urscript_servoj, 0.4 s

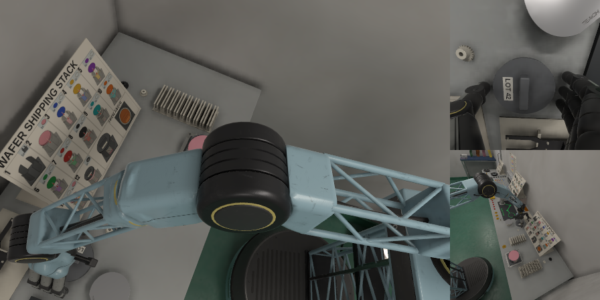R joints 1 76 10 63 -15 42 -64, 889 54 24, 0 0 -100, 24 97 -1, 131, tips 0 -78 176, 30 76 178, 0 76 179, -30 76 179. Torso joints 745. Camera 640 159 1008, -13 -45 -88, -98 -9 19
servoj([0.0249, 1.3262, 0.1757, 1.0997, -0.2600, 0.7412, -1.1152])
rq_move(36)
set_thumb([0.000, -0.078, 0.176])
set_index([0.030, 0.076, 0.178])
set_middle([0.000, 0.076, 0.179])
set_ring([-0.030, 0.076, 0.179])
set_torso([0.745])

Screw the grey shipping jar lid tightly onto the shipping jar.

servoj([0.0250, 1.3255, 0.1753, 1.1021, -0.2604, 0.7383, -1.1147])
rq_move(67)
set_thumb([0.000, -0.067, 0.176])
set_index([0.030, 0.066, 0.178])
set_middle([0.000, 0.066, 0.179])
set_ring([-0.030, 0.067, 0.179])
